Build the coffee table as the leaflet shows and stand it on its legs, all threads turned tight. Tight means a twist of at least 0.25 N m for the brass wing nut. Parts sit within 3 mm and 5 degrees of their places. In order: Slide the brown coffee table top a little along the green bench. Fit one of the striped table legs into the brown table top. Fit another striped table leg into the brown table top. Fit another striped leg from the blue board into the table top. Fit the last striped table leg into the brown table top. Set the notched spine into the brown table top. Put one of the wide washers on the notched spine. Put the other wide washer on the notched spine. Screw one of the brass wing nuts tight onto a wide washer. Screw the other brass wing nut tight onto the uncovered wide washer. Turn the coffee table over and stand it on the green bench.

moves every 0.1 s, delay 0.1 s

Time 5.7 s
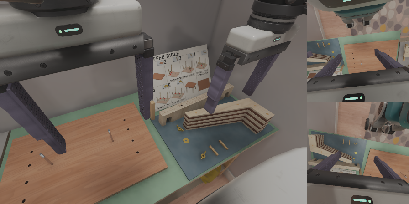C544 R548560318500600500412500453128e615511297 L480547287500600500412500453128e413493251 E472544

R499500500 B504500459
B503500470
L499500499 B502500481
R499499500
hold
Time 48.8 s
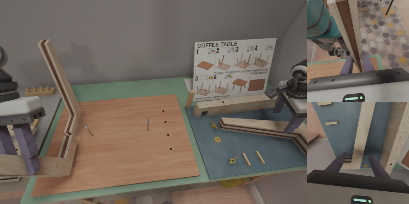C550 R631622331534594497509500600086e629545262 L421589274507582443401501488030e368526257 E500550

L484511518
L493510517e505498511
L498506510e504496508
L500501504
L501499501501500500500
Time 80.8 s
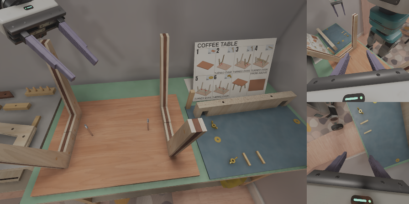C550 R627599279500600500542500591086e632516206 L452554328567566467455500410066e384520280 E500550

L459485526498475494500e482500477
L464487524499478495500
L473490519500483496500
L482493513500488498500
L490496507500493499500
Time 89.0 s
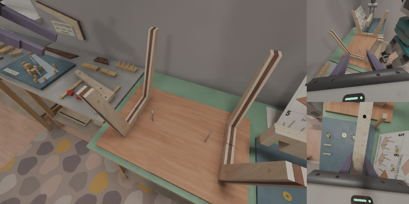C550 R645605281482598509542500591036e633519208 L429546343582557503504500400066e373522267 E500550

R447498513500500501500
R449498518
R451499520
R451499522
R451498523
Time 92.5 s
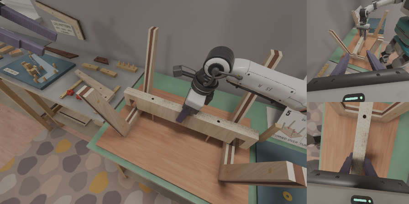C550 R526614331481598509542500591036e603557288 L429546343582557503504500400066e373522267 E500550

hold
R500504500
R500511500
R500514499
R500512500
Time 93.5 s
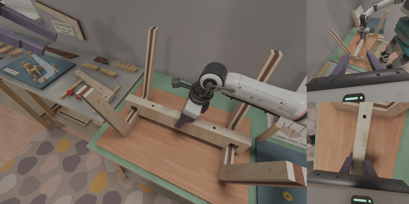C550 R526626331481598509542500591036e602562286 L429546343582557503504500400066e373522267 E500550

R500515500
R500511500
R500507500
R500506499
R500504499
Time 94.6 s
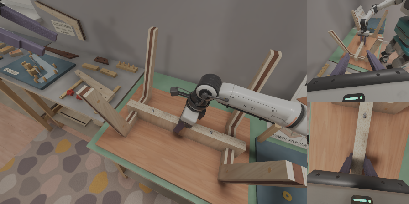C550 R526634332481598509542500591036e601565285 L429546343582557503504500400066e373522267 E500550

Re503476509
Re501476509
Re499476509
Re498475509
Re496476509
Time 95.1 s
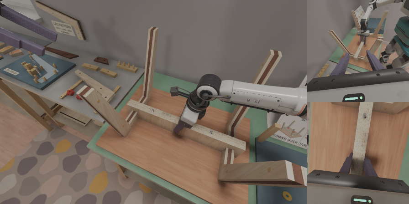C550 R526634332481598509542500591036e602552290 L429546343582557503504500400066e373522267 E500550

hold
hold
hold
R500498500
hold
hold
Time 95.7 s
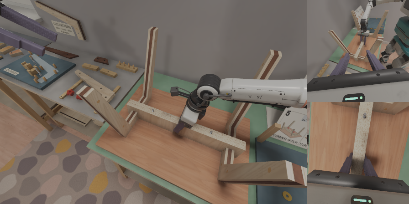C550 R526634331481598509542500591036e602546292 L429546343582557503504500400066e373522267 E500550

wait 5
R500500500500500500524
R500502500
R500504500
hold
hold
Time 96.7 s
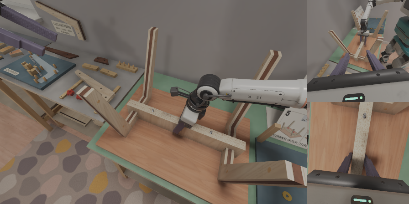C550 R526635332481598509542500591054e602546292 L429546343582557503504500400066e373522267 E500550

hold
hold
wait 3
R500498499
R500490499
R501480500
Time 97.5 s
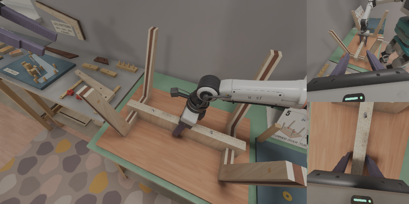C550 R526635331481598509542500591060e602547292 L429546343582557503504500400066e373522267 E500550

R504468499
R510461496499500499484
R523464489499500498500
R535473483499499497500
R543481480498499497500
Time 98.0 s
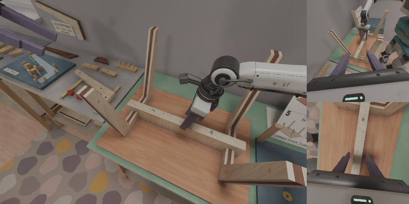C550 R533617328483598509542499591060e608539288 L429546343582557503504500400066e374522267 E500550

R546485479498500497500
R546487478498500497500e530489466
R547489478498500497500
R547491477498500497500
R547494476498500497500
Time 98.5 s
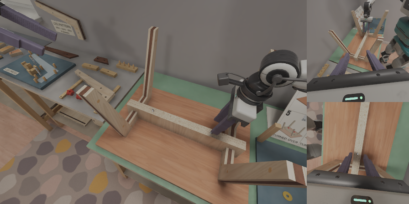C550 R558609316487599506542500591044e625533270 L429545343582557503504500400066e374522267 E500550

R546497475498500497500
R546499474498500497500
R546501473498500497500
R544504473498500497500
R542509471498500497500
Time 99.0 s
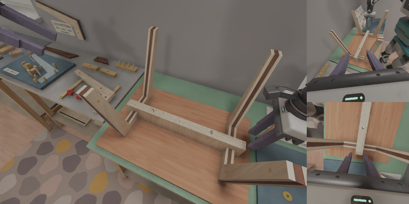C550 R583608302492600504542500591044e635533245 L429545343582557503504500400066e374522267 E500550

R539513469499500497500
R536519467499500497500
R532523466499500497500
R529526465498500498500e496500461 Le500500501
R528527465498500498500
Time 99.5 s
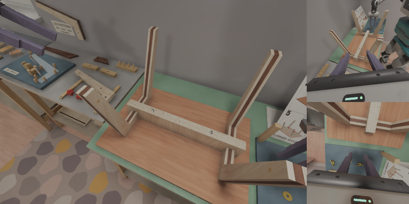C550 R603618285497600502542500591044e637533220 L429545343582557503504500400066e373522267 E500550

R526526468499500498500
R523523471499500498500
R517517478499500498500
R511511486
R505505494
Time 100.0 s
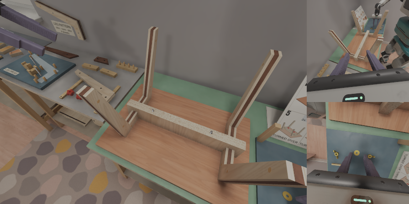C550 R615630270499600500542500591044e634532205 L429545343582557503504500400066e373522267 E500550

hold
R500500500
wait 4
R499500501
hold
hold
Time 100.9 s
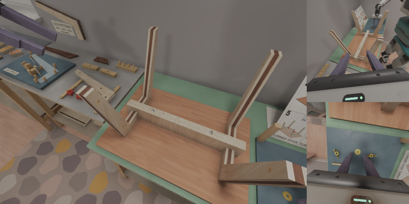C550 R615631269500600500542500591044e633531204 L429545343582557503504500400066e373522267 E500550

R500501500
R500507500
R500514500
R500520500
R500522500e504504512
R499519501e504504510
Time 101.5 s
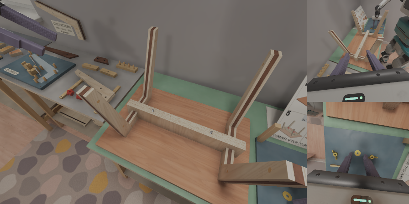C550 R615636269500600500542500591044e634532207 L429545343582557503504500400066e373522267 E500550

R500515501e503502509
R500511500e503501507
R500509500e501501506
R500505500e501501503
hold
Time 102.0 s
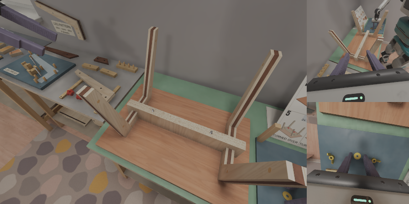C550 R615644269500600500542500591044e636533212 L429546343582557503504500400066e373522267 E500550

R500502499500501500460
R500502499500501500460
R500502499500500500460
R500502500500500500468
hold
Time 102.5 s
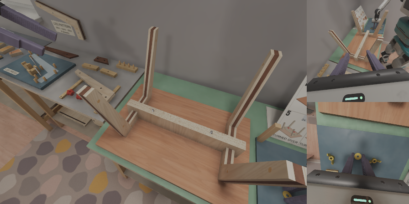C550 R615644269500600500542500591027e636533212 L429545343582557503504500400066e374522267 E500550

hold
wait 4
R500492500
R500481500
R500466500
R499456502e493499477
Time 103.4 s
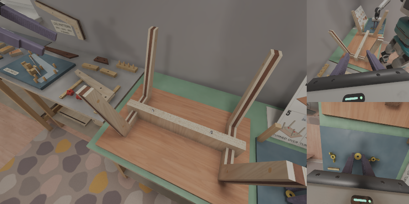C550 R615638269500600500542500591027e635532209 L429545343582557503504500400066e373522267 E500550

R493453509e497503488
R485457519
R477467530
R471476537
R468480540
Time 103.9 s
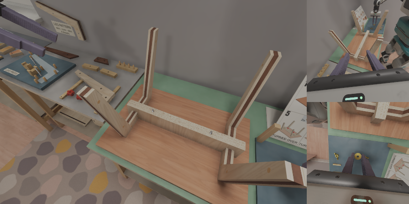C550 R607618279500600500542500591027e635534209 L429546343582557503504500400066e373522267 E500550

R467482539
R465485538
R461489536
R457493533
R456496530
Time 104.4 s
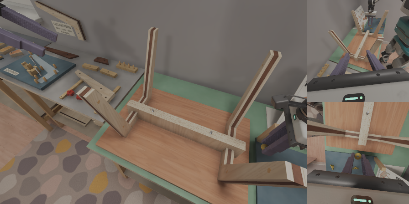C550 R588609299500600500542500591027e636534239 L429546343582557503504500400066e373522267 E500550

R454499527
R453500527e478498552
R452500526e474497550
R452501525e471498547
R452502524
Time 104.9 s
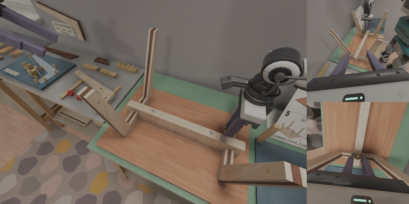C550 R562609314500600499542500591027e625533269 L429546343582557503504500400066e373522267 E500550

R452501524
R451502523
R451503522
R451503522
R451502523
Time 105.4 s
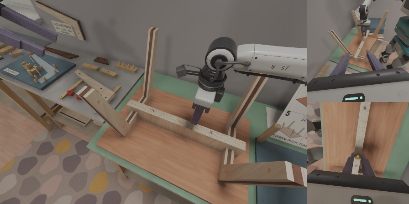C550 R536610327501600499542500591027e604534291 L429546343582557503504500400066e373522267 E500550

R452502523e454500523
R452502523
R452502523
R453503521
R461506518
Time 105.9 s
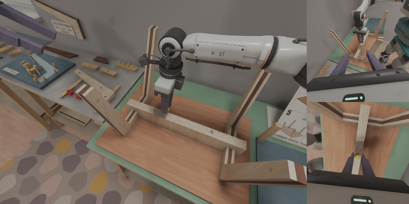C550 R509610339501600499542501591027e577534303 L429544343582557503504500400066e374522267 E500550

R471509514
R483513509
R493515504
R499510502
hold
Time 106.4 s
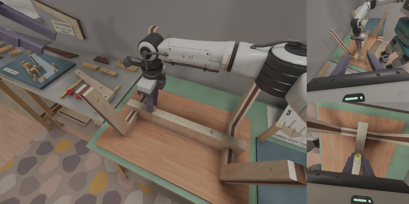C550 R498616344500600500542500591027e561538305 L429545343582557503504500400066e374522267 E500550

R500500500
hold
hold
R500503500
R500506500
R500507500
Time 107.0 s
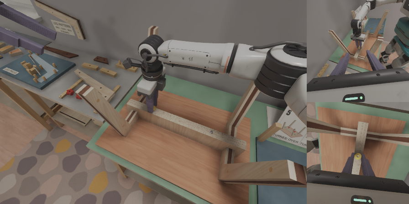C550 R498617344500600500542500591027e561539305 L429545343582557503504500400066e374522267 E500550

R500507501
R500507500
R500510500
hold
R500504499
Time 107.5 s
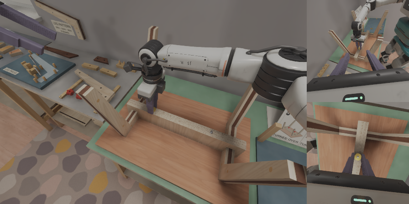C550 R498621344500600500542499591025e561541305 L429545343582557503504500400066e374522267 E500550

hold
hold
R500500499500500500523
hold
hold
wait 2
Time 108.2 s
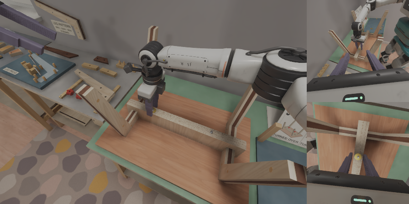C550 R498621344500600501542499591048e561541305 L429545343582557503504500400066e374522267 E500550

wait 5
R500499500
R501491500
R505483498500502501496
R517481492500506501500
R530484487501511501500
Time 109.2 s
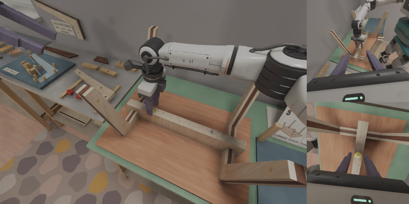C550 R499617344500600500543500590048e563539305 L429545343582557503504500400066e374522267 E500550

R540489483502515502500
R546493480502517502500
R548495478501517502500
R548496478501517502500
R548496479501518502500
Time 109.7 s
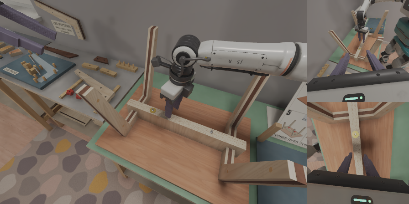C550 R520611334497600505566498575044e590535299 L429545343582557503504500400066e374522267 E500550

R548495479502518501500
R548495479502518501500e544495466
R548496479501517502500e542494462
R548497478501517502500
R548497478502517501500
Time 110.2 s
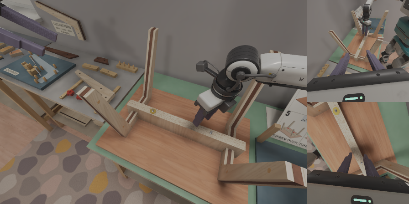C550 R546610323495599510587499550044e616534281 L429546343582557503503500400066e373522267 E500550

R547496478502517501500
R547498476502517501500
R547499475502516500500
R547500475502516500500
R547500475502516499500
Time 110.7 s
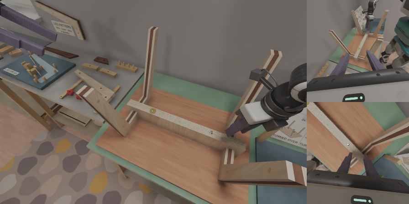C550 R572608310496599516598500520044e633534253 L429545343582557503504500400066e373522267 E500550

R548501475502516499500
R548503475502516499500
R548505475502516499500
R548506476501516498500e494500449 Le500499500
R548507476501517498500e491501453
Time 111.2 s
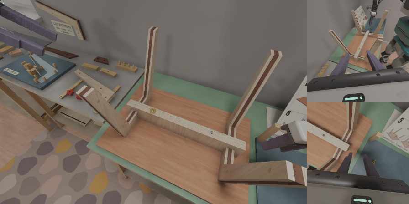C550 R598609297503598521599500489044e637533220 L429545343582557503504500400066e373522267 E500550

R548508476502517498500e489499457
R548509476502516497500e488497461
R548509476502516497500e487498466
R548509476502516497500e487498470
R548508476502517497500e488499474
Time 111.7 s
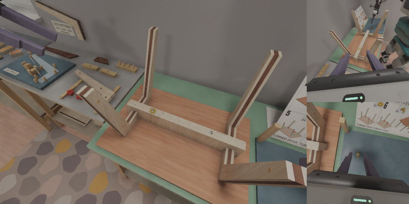C550 R624614284513597522591497459044e631533197 L429546343582557503504500400066e373522267 E500550

R547508475502517497500e488499479
R548508476502516497500e490500483
R548509475502516498500e491502485
R548509475502516498500
R548508475502516497500
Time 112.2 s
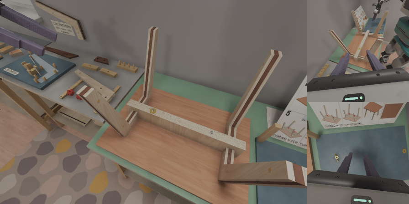C550 R650619270524595520574496433044e625533185 L429546343582557503504500400066e374522267 E500550

R547508475502517497500e497503495
R547508475502517497500e498506497 Le500501500
R547508475502516497500e499507499
R548508475502516497500e502505503
R547509475502517497500e503507505
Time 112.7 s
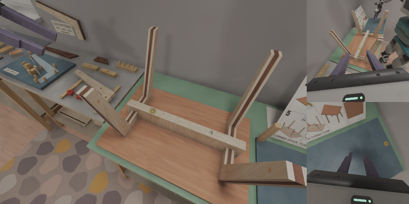C550 R676623257533593515550496414044e623535183 L429546343582557503504500400066e373522267 E500550

R547508475502517497500e505508508
R547508475502516497500e506508510
R547508475502516497500e507508512
R543507477502515498500e508508515
R537506480502513498500e508507515
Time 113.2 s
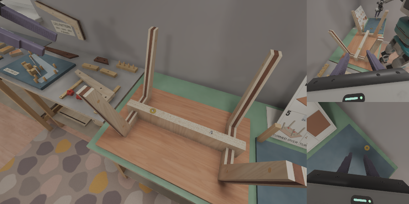C550 R702628243541591507521498402044e626538188 L429545343582557503504500400066e373522267 E500550

R527504486501509498500e506505513
R518503491500506498500
R509501496
hold
hold
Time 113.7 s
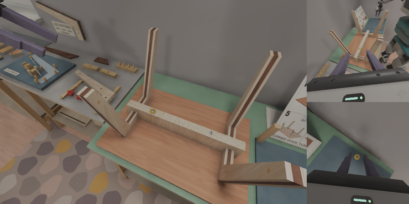C550 R715631236544590502505500400044e629542194 L429546343582557503504500400066e373522267 E500550

R501506499
R502514499
R502519500
R502522500
R503519500
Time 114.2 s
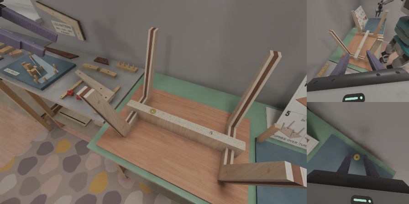C550 R716636235544590502505500400044e630544196 L429546343582557503504500400066e373522267 E500550

R503513500
R503510501
R503508500
R502505500
hold
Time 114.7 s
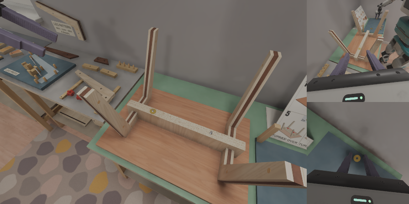C550 R718644236544590502505500400044e631547201 L429546343582557503504500400066e373522267 E500550

hold
R500501500500500500460
R500501500500500500460
R500501500500500500460
R500501500500500500463
hold
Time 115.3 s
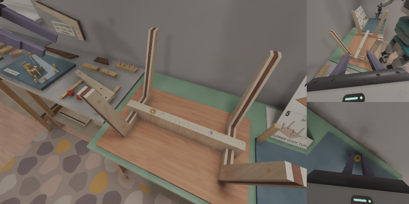C550 R718644236544590502506500400025e631547201 L429546343582557503504500400066e373522267 E500550

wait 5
R500491500
R500479500e498493490
R500465500e497490486
R498456501500499500500e494486482
R487458508500492500500
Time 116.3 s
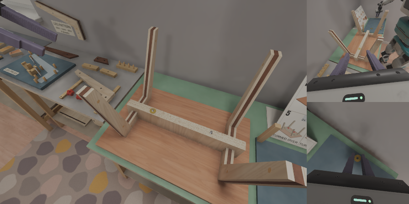C550 R718635236544590502505500400025e630543197 L429546343582557503504500400066e373522267 E500550

R475465515500484500500
R462477522500476500500
R453489527500470501500e483495473
R450495529500468501500e482500475
R449497529500467501500e485501481
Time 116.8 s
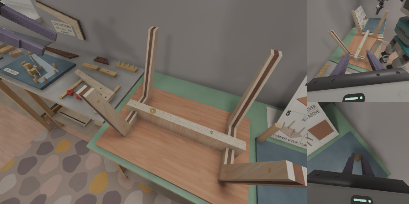C550 R703618244541590516538499408025e623536183 L429545343582557503504500400066e374522267 E500550

R448496529501467501500e487499484
R447496529501467501500e489499487
R447496529500467501500e493500492
R447496529500468501500e497500497
R446496527500468501500e498502498
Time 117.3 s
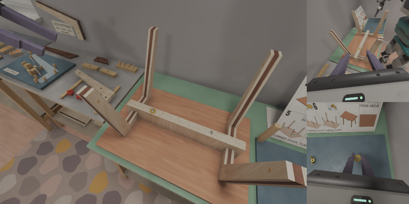C550 R675616260524590537584499446025e617536175 L429546343582557503504500400066e374522267 E500550

R446495527500468501500e501502501
R447495526500468501500e504502504
R447496526500467501500e508503509
R447495525500467501500e511503513
R447495524500468501500e514502518
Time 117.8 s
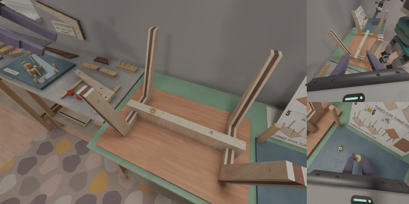C550 R646613274499590544600499504025e618537177 L429546343582557503504500400066e373522267 E500550

R448495524500468501500e516500520
R448495524500468500500e518501525
R448495523500468500500e519503530
R448495522500468501500
R449494522500469501500
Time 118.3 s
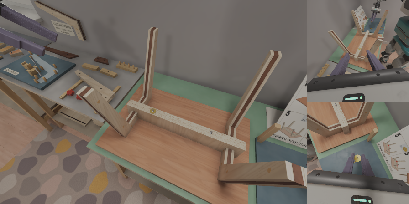C550 R617611287474590535580500560025e627538190 L429546343582557503504500400066e373522267 E500550

R450495522500471501500
R451496523500478500500
R451498523500488500500e511498544
R453500525501504500500e506500537
R455501527501518500500
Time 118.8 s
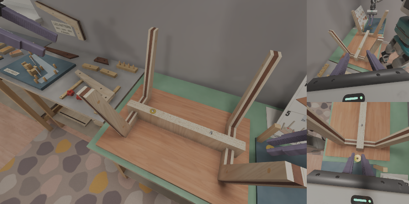C550 R590608299461590519545500589025e636536215 L429546343582557503504500400066e373522267 E500550

R458502526501525501500
R460503525501527501500
R462503524500528501500
R462503523500528501500
R466504521501526500500
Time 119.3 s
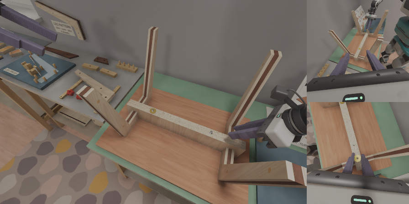C550 R567610312473590533578500563025e637534238 L429546343582557503504500400066e373522267 E500550

R474507517501521500500
R483511511501514501500e487501535
R492515505500507501500
R497512502
hold
